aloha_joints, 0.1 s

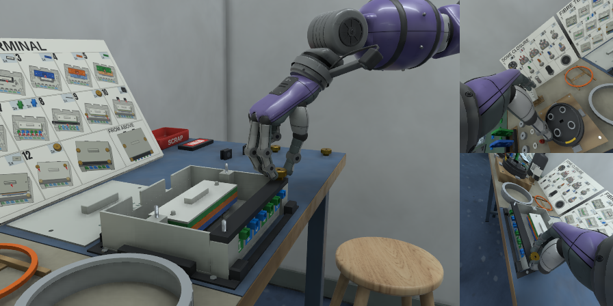R joints 17 54 -33 124 46 -53 -3, 336 -157 69, -1 0 -100, 67 74 -1, 15, tips 14 32 124, 24 62 125, 7 61 125, -10 41 57. L joints 64 91 -57 125 62 -54 43, 412 353 256, 0 0 -100, -100 0 0, 96, tips 15 12 123, 21 -106 124, 4 -106 125, -13 -107 122. Torso joints 510. Base. Camera 156 400 245, 41 -88 -25, -91 -42 -1
[1.121, 1.588, -0.995, 2.179, 1.080, -0.951, 0.757, 1.00, 0.015, 0.012, 0.123, 0.021, -0.106, 0.124, 0.004, -0.106, 0.125, -0.013, -0.107, 0.122, 0.291, 0.936, -0.570, 2.161, 0.807, -0.932, -0.049, 0.16, 0.014, 0.032, 0.124, 0.024, 0.062, 0.125, 0.007, 0.061, 0.125, -0.010, 0.041, 0.057, 0.510, 0.000, 0.000, 0.000]

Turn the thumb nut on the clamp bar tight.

[1.124, 1.590, -0.993, 2.180, 1.083, -0.952, 0.755, 1.00, 0.015, 0.012, 0.123, 0.021, -0.106, 0.124, 0.004, -0.106, 0.125, -0.013, -0.107, 0.122, 0.117, 0.716, -0.447, 2.285, 0.284, -1.177, 0.468, 0.00, 0.017, 0.045, 0.121, 0.023, 0.056, 0.124, 0.006, 0.056, 0.123, -0.010, 0.041, 0.057, 0.509, 0.000, 0.000, 0.000]
